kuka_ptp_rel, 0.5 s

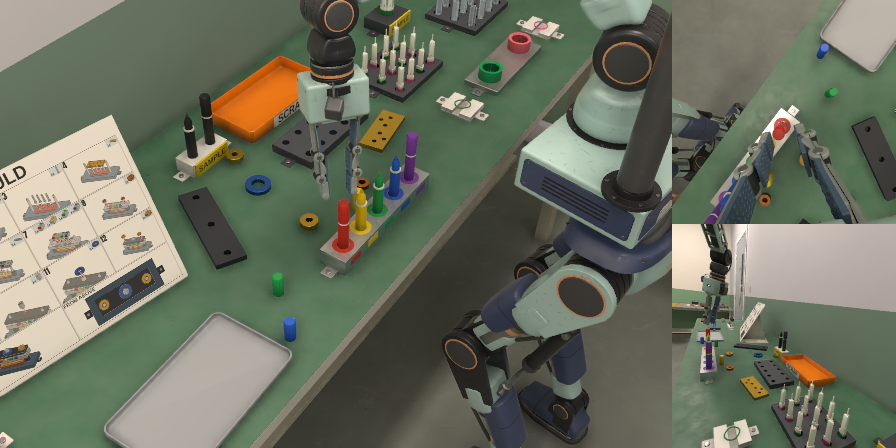R joints -16 35 47 105 -17 51 -82, 277 404 175, -17 10 -98, 50 87 1, 32. Torso joints 373. Base. Camera -388 1126 1051, 48 -52 -70, -73 -68 1

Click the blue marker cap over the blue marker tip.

PTP_REL {A1 -20.39, A2 8.94, A3 -7.47, A4 -13.12, A5 -8.07, A6 2.25, A7 14.52}
